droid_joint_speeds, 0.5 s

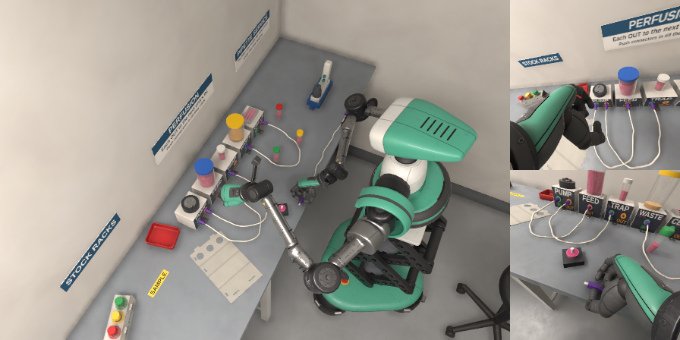R joints 76 22 -98 123 20 -76 118, 371 122 5, 0 45 -89, 100 0 -1, 9, tips 17 30 106, 18 64 108, 6 43 74, -10 40 66, -22 39 60. L joints 86 77 -54 107 74 -76 61, 553 342 260, 15 -33 -93, -91 -42 0, 16, tips 17 -25 107, 17 -69 108, 6 -44 74, -10 -40 66, -21 -39 60. Torso joints 215. Base. Camera 87 978 1594, 28 -48 -83, -88 -47 -3

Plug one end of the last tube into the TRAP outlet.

[0.00, 0.00, -0.01, -0.02, -0.01, 0.01, 0.01, 1.00, 0.003, 0.014, -0.010, 0.004, -0.022, -0.010, -0.002, 0.000, -0.003, 0.000, 0.000, -0.001, 0.002, -0.001, -0.002, 0.00, 0.00, 0.00, 0.00, 0.00, 0.00, 0.00, 0.83, 0.000, 0.000, 0.000, 0.000, 0.000, 0.000, 0.000, 0.000, 0.000, 0.000, 0.000, 0.000, 0.000, 0.000, 0.000, 0.000, 0.000, 0.000, 0.000]
